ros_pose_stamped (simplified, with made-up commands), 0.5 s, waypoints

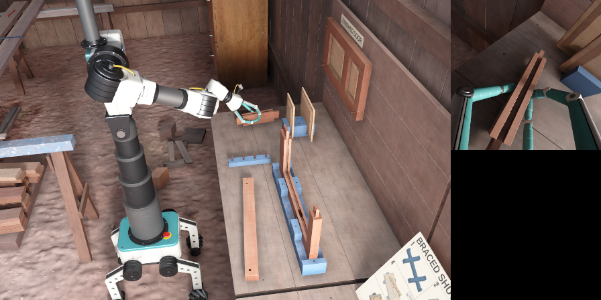R 597 297 794, 70 11 -71, 16 -99 0, 18, tips 0 -26 199, 3 8 195, -6 8 195. Base. Camera 319 -1431 1972, 5 78 -62, 99 -10 -5
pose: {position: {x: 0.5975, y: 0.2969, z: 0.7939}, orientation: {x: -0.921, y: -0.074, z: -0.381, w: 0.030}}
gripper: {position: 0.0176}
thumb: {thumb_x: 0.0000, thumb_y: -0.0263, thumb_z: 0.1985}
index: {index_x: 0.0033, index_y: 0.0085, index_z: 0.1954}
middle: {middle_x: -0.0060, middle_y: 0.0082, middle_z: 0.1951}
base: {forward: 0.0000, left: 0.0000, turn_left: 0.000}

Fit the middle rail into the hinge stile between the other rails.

pose: {position: {x: 0.5888, y: 0.2759, z: 0.8522}, orientation: {x: -0.928, y: 0.038, z: -0.365, w: 0.066}}
gripper: {position: 0.0023}
thumb: {thumb_x: 0.0000, thumb_y: 0.0038, thumb_z: 0.1880}
index: {index_x: 0.0000, index_y: -0.0185, index_z: 0.1879}
middle: {middle_x: -0.0017, middle_y: -0.0132, middle_z: 0.1894}
